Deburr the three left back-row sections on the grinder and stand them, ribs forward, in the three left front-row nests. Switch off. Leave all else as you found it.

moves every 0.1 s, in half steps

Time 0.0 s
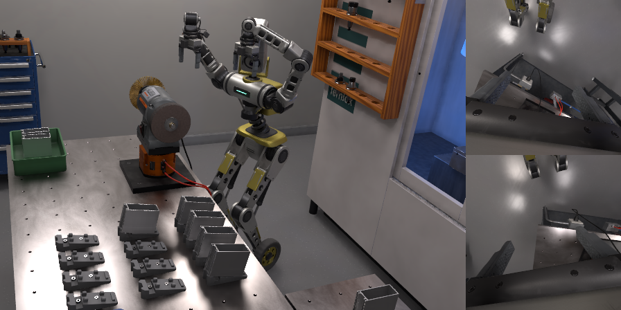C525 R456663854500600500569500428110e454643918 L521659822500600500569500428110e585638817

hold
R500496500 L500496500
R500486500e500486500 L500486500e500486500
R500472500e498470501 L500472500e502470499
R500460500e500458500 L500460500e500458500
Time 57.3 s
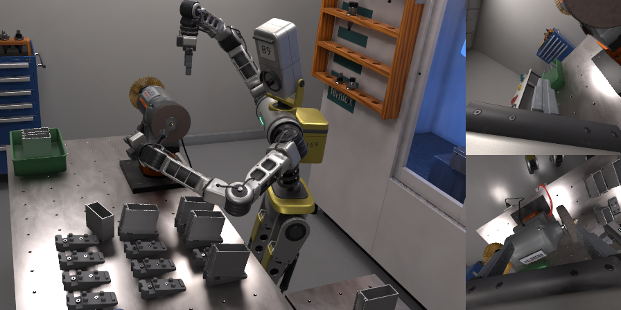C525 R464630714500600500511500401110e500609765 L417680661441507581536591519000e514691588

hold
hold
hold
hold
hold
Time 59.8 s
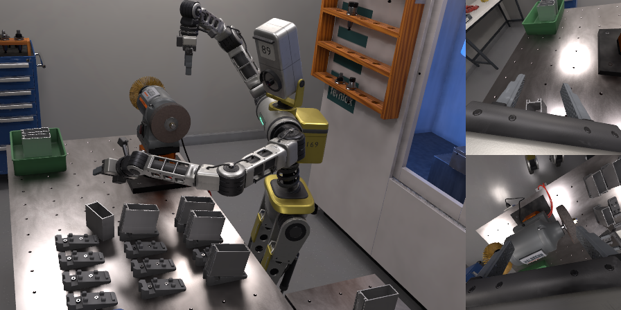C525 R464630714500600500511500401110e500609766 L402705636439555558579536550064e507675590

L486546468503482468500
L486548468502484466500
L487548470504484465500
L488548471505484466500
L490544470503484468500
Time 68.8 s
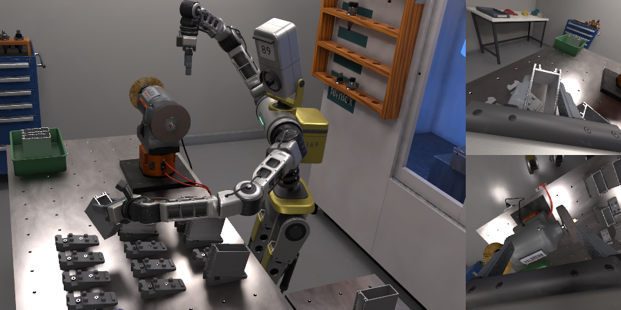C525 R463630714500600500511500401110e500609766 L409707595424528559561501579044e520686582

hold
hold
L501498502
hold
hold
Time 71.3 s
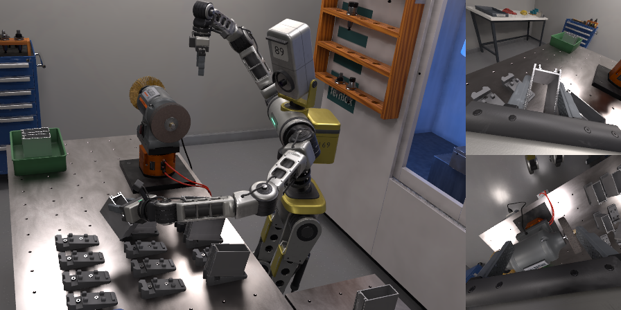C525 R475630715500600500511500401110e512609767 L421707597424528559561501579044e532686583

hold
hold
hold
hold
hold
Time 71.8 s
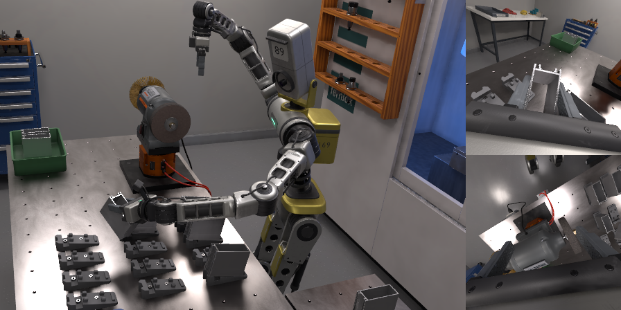C525 R475630715500600500511500401110e512609767 L421707597424528559561500579044e532686583

hold
hold
hold
hold
hold
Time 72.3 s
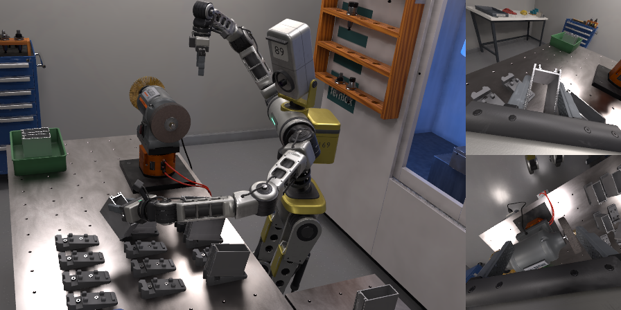C525 R475630715500600500511500401110e512609767 L421707597424528559561500579044e532686583

hold
hold
hold
hold
hold
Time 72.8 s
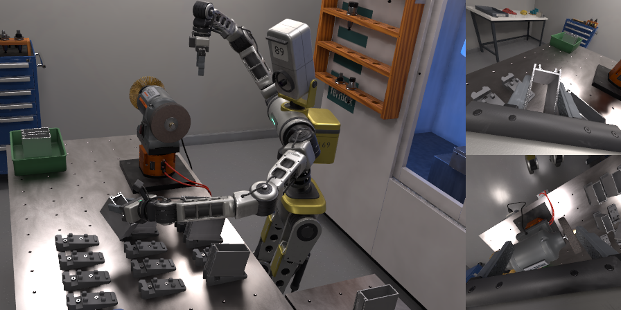C525 R475630715500600500511500401110e512609767 L421707597424528559561500579044e532686583

hold
hold
hold
hold
hold
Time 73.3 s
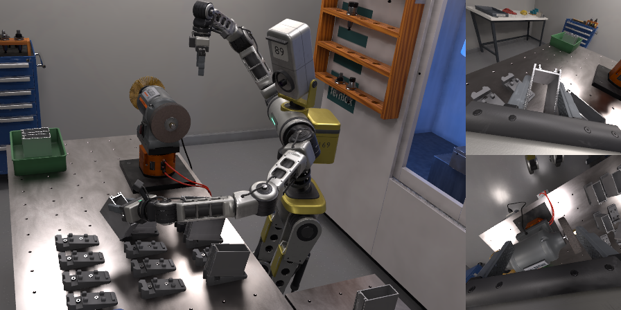C525 R475630715500600500511500401110e512609767 L421707597424528559561500579044e532686583

hold
hold
hold
hold
hold
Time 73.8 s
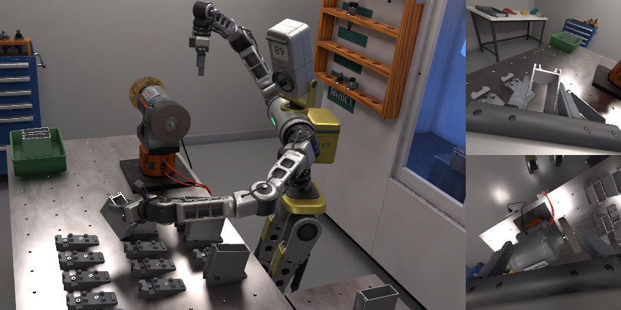C525 R475630715500600500511500401110e512609767 L421707597424528559561500579044e532686583

hold
hold
hold
hold
hold
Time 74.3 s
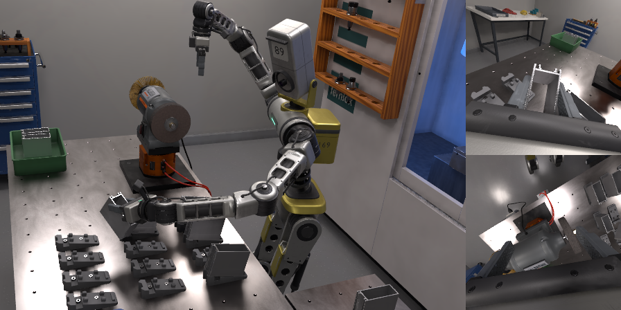C525 R475630715500600500511500401110e512609767 L421707597424528559561500579044e532686583

hold
hold
hold
L512498493501492502500
L526498485501480502500
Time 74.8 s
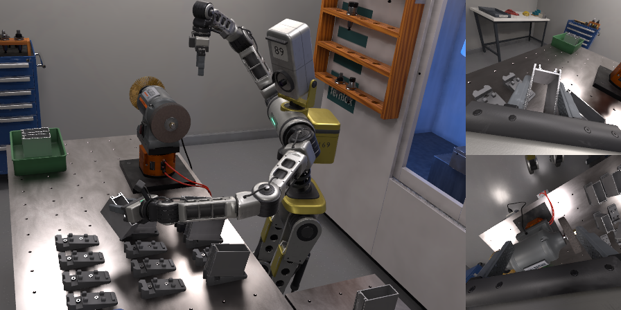C525 R475630715500600500511500401110e512609767 L422707596421527555558500582044e534686582

L540498477500472503500
L548496474501468504500
L551496474502466503500
L552498473502464503500
L554498475502464503500
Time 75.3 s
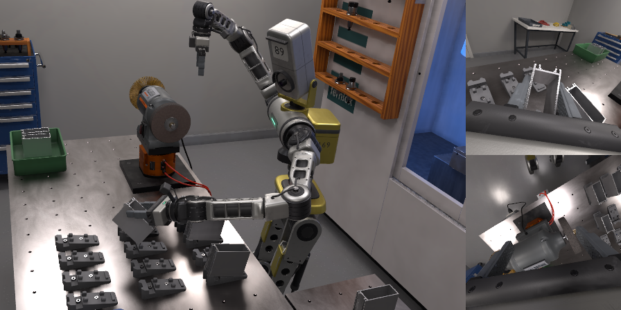C525 R475630715500600500511500401110e512609767 L434707589408525531532501595044e555681573

L554498475502464503500
L558498477500466500500
L566500481500466497500
L574502485504464492500
L580510493504466485500
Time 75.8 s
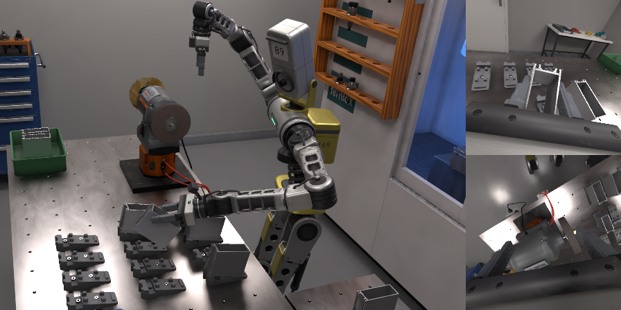C525 R475630715500600500511500401110e512609767 L453708583404528497496498600044e571670571

L584512499503470480500
L588516507505474476500
L588516514505476474500
L588514517505476474500
L588514517507478472500e540478513
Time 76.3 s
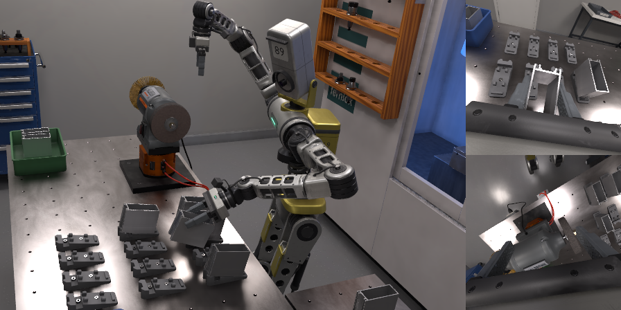C525 R475630715500600500511500401110e512609767 L477712586417550476471498596044e585662573

L586518518507480472500
L574532519506486481500
L559546518502490489500
L534550512501496494500
L516546508
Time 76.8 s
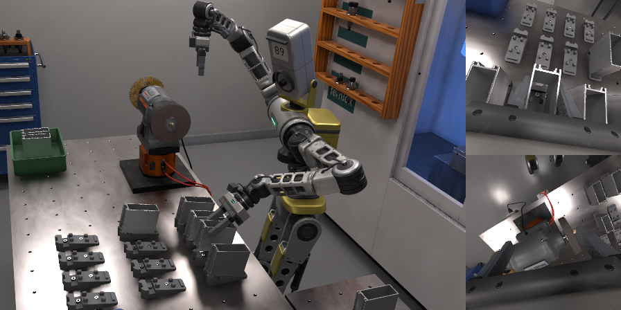C525 R475630715500600500511500401110e512609767 L493722590427561470462500592044e591658574

L505536504
L501524502
L500512500
hold
hold
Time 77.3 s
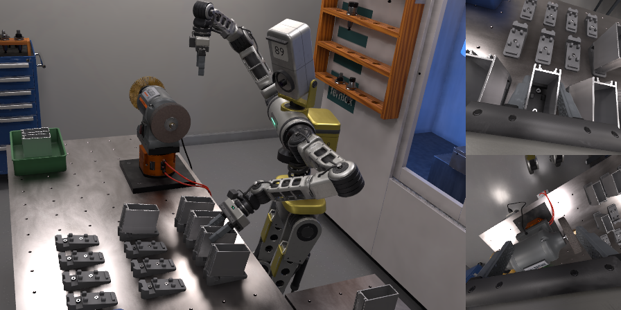C525 R475630715500600500511500401110e512609767 L493727590427561470462500593044e588660574

hold
hold
hold
hold
hold
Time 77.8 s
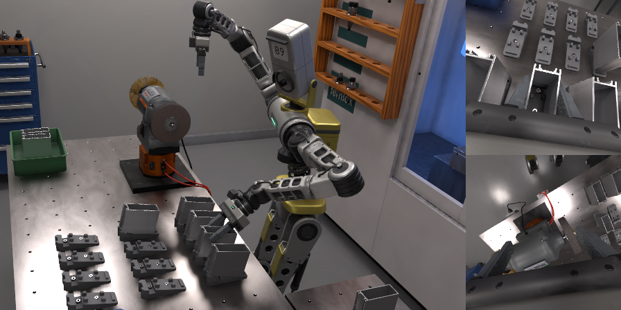C525 R475630715500600500511500401110e512609767 L493727590427561470462500593044e588660574

hold
hold
hold
hold
hold
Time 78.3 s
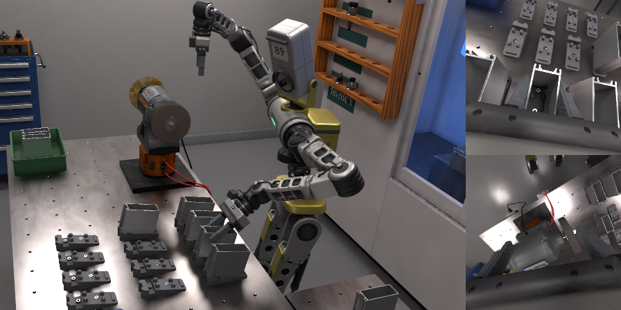C525 R475630715500600500511500401110e512609767 L493727590427561470462500593044e588660574

hold
hold
hold
hold
hold
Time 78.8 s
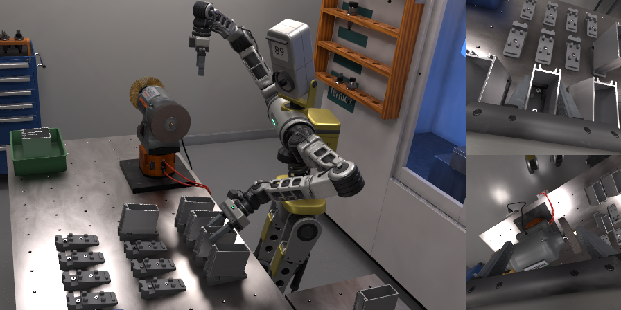C525 R475630715500600500511500401110e512609767 L493727590427561470462500593044e588660574

hold
hold
hold
hold
hold
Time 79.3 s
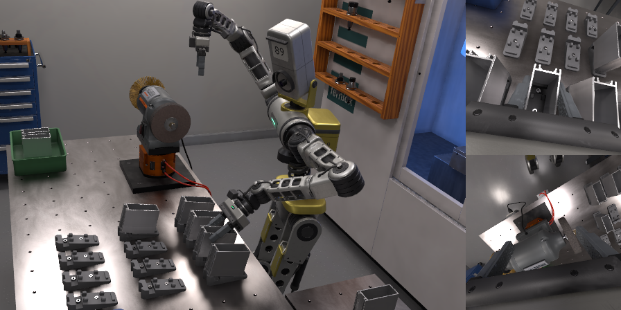C525 R475630715500600500511500401110e512609767 L493727590427561470462500593044e588660574

hold
hold
hold
hold
hold
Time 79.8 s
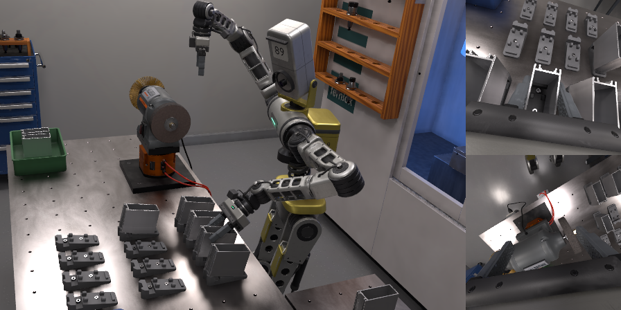C525 R475630715500600500511500401110e512609767 L493727590427561470462500593044e588660574

hold
hold
hold
hold
hold
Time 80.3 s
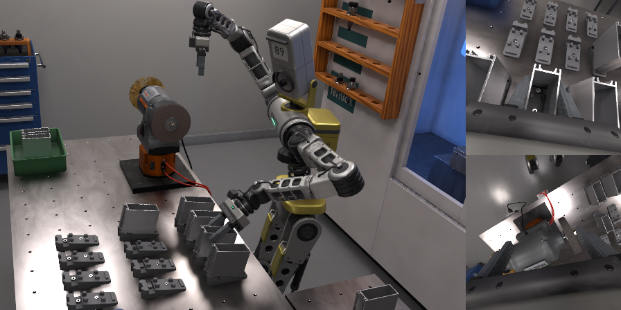C525 R475630715500600500511500401110e512609767 L493727590427561470462500593044e588660574

hold
hold
hold
hold
hold
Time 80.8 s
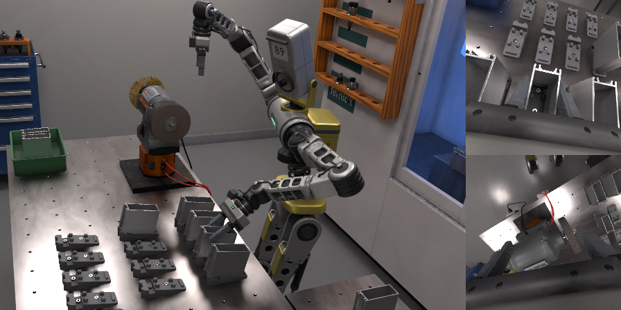C525 R475630715500600500511500401110e512609767 L493727590427561470462500593044e588660574

hold
L500500500500500500516
hold
hold
L504502502496500508500
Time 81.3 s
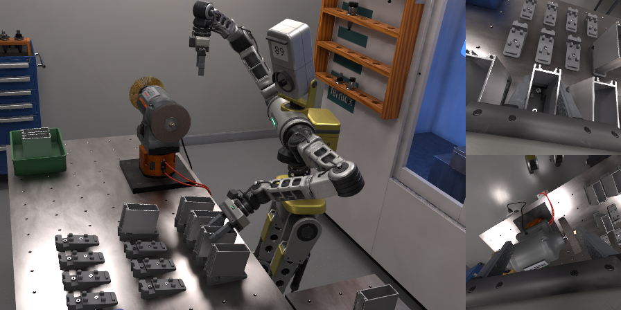C525 R475630715500600500511500401110e512609767 L493727590426561470462500593055e588660574

L507502502492500516500
L511504504490498523500
L512504503489498528500
L511504504487500532500
L511504504485500534500
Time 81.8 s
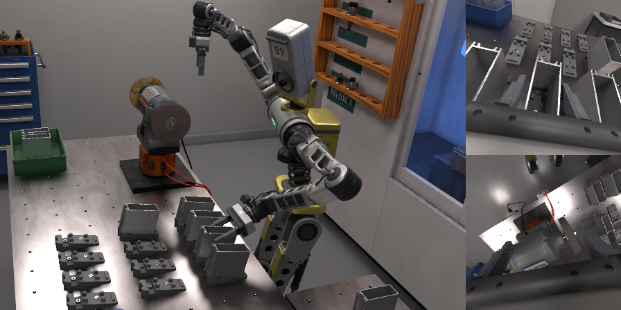C525 R475630715500600500511500401110e512609767 L496728591415538464461500592060e586662573

L508504504485500534500
L505504504487500532500
L505504504487500532500
L504504502487500530500
L501504502488500524500
